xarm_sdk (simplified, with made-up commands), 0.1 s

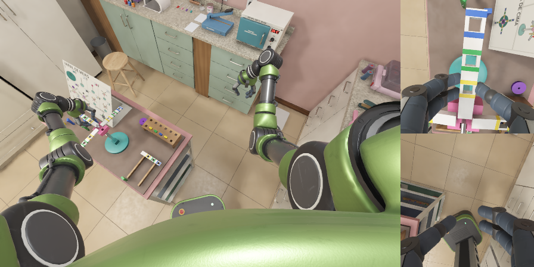R 616 -364 308, 0 -5 -100, -38 -92 4, 30, tips 0 -24 145, 12 23 147, -12 23 147. L 671 469 239, -3 3 -100, 71 -70 -4, 16, tips 0 18 144, 12 -15 145, -12 -15 146. Base. Camera 97 -13 1020, 43 -10 -90, -22 -98 0
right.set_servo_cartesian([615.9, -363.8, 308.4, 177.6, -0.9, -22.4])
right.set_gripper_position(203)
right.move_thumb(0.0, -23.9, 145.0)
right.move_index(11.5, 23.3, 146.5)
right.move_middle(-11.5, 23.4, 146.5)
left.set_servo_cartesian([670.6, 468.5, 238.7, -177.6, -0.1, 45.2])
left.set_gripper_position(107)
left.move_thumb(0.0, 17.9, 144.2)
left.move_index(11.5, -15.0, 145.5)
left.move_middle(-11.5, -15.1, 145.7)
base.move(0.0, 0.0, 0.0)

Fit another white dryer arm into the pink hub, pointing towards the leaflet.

right.set_servo_cartesian([615.9, -363.9, 308.3, 177.5, -0.9, -22.4])
right.set_gripper_position(204)
right.move_index(11.5, 23.0, 146.4)
right.move_middle(-11.5, 22.9, 146.4)
left.set_servo_cartesian([671.0, 468.4, 233.4, -177.6, -0.1, 45.2])
left.set_gripper_position(6)
left.move_thumb(0.0, -2.7, 135.6)
left.move_index(11.5, 4.8, 136.5)
left.move_middle(-11.5, 4.3, 137.0)
base.move(0.1, -0.1, 0.0)
